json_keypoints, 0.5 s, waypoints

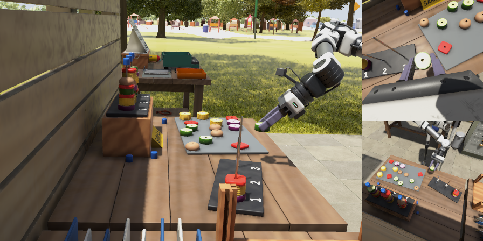R 763 -124 116, 60 -36 -71, -51 -86 0, 39. Base. Camera 1359 780 403, -34 -90 -26, -94 34 3
{"arm": {"points": [690.0, -80.2, 200.6, 777.8, -98.3, 115.5, 747.4, -149.3, 115.7]}, "base": [0.0, 0.0, 0.000]}

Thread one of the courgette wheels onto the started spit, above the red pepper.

{"arm": {"points": [768.4, 31.5, 249.4, 855.6, 12.4, 164.3, 826.6, -36.4, 164.5]}, "base": [-0.1, 0.1, 0.000]}
